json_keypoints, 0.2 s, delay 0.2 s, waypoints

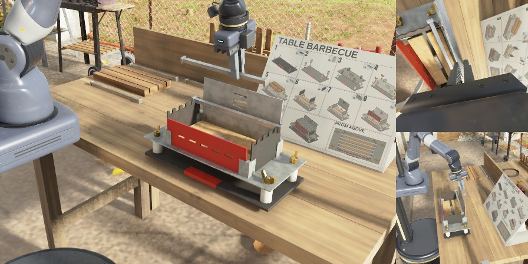R 412 -421 241, 20 0 -98, 98 -1 20, 11. Base. Camera -437 -985 582, 69 56 -45, 64 -77 2
{"arm": {"points": [387.2, -421.4, 358.1, 396.6, -421.1, 237.5, 426.7, -421.3, 243.7]}, "base": [0.0, 0.0, 0.000]}

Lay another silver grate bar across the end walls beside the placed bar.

{"arm": {"points": [336.6, -482.5, 345.8, 348.3, -481.7, 226.0, 368.0, -481.9, 229.6]}, "base": [0.5, 0.6, 0.000]}
